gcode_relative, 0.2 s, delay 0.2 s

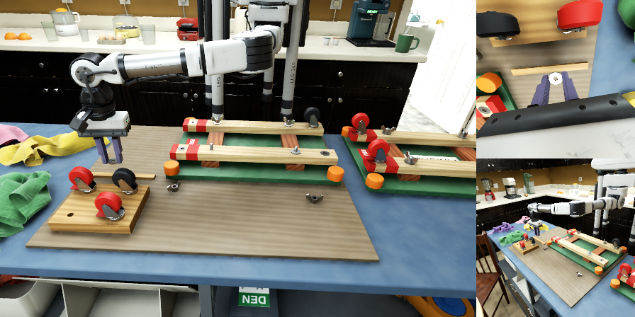R 570 -503 868, 0 -1 -100, -12 -99 1, 25. Base. Camera 1240 -328 1263, -82 19 -54, 22 98 2

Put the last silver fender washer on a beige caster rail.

G91 G1 X-0.1 Y43.7 Z8.7 A0.0 B0.0 C0.0 S1.2
